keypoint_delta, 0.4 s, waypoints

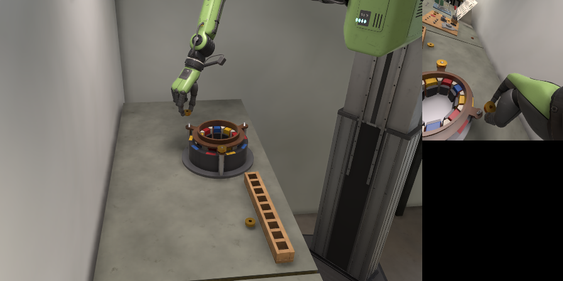R -71 573 1178, 0 100 -1, -60 0 -80, 13, tips 15 28 124, 15 66 125, 6 45 63, -10 43 56. Base. Camera 725, 1 50 86, 100 -2 0

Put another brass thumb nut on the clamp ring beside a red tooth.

R506498494492500490508500510t500507498i501493498m500500500r500499501 B500500500
